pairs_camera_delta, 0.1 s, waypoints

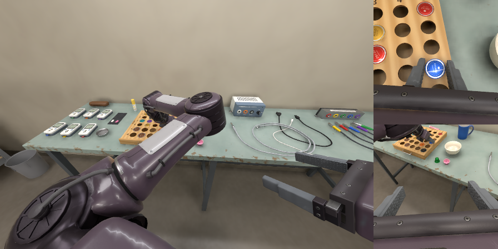R 206 91 253, -43 -5 90, 87 -29 40, 110. L -102 -2 781, 21 25 95, 95 19 -26, 36. Camera 520, 0 -80 -60

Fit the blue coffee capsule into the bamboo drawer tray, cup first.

R: position x=+0 y=+0 z=-1 rotation rx=+0.1 ry=+0.0 rz=-0.1 | L: position x=+0 y=-7 z=-6 rotation rx=+0.3 ry=-0.2 rz=+0.3 grip=-4
